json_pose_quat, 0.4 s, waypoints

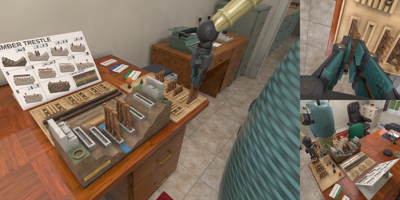R 551 -286 128, 0 0 -100, 98 18 0, 9. Base. Camera 111 330 525, 64 -50 -58, -59 -81 4
{"arm": {"position": [0.551, -0.286, 0.128], "rotation": [0.000, 0.642, 0.767, 0.000], "gripper": 0.009}, "base": [0.000, 0.000, 0.000]}

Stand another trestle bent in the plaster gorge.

{"arm": {"position": [0.550, -0.250, 0.233], "rotation": [-0.002, 0.722, 0.692, 0.000], "gripper": 0.006}}
